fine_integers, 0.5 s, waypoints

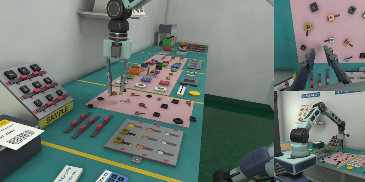R 630 12 58, 0 0 -100, -96 -26 0, 31. Base. Camera 330 708 330, 28 -90 -34, -94 -32 8
63010,1241,5795,-24934,19056,13,3136,0,0,0

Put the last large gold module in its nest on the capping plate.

67317,-5919,4412,-19746,24319,-7,3136,-7,-4,2
